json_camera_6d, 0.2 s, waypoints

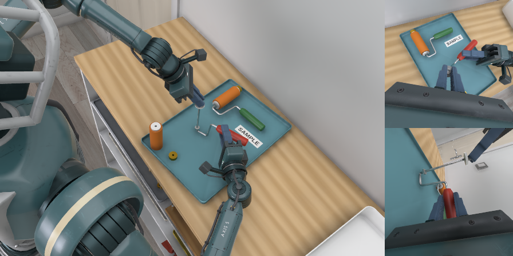R 94 12 1027, -14 -77 62, 10 -64 -77, 24. L 21 -80 989, 52 50 69, 1 81 -59, 10. Base. Camera 908, 6 -59 -81
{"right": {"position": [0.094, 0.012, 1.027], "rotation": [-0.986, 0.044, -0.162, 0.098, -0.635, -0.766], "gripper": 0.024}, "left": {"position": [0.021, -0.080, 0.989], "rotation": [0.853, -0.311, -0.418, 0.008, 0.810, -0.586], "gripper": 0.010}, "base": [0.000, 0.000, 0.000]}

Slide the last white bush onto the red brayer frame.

{"right": {"position": [0.094, 0.012, 1.027], "rotation": [-0.986, 0.045, -0.161, 0.097, -0.635, -0.766], "gripper": 0.001}, "left": {"position": [0.021, -0.075, 0.997], "rotation": [0.853, -0.311, -0.418, 0.008, 0.810, -0.586], "gripper": 0.007}, "base": [0.000, 0.000, 0.000]}
